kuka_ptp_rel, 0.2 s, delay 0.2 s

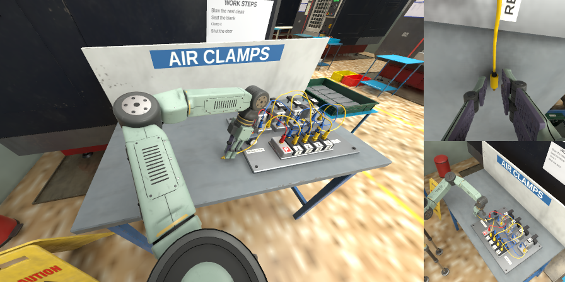R joints -31 109 92 105 69 104 3, 639 -108 33, -15 31 -94, -96 -27 7, 23. Torso joints 608. Base. Head -4 44. Camera 238 -6 491, 72 -5 -69, -7 -100 0

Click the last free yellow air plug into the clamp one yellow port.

PTP_REL {A1 0.06, A2 -0.09, A3 0.16, A4 0.07, A5 0.11, A6 -0.08, A7 -0.08}
GRIP(0.0)
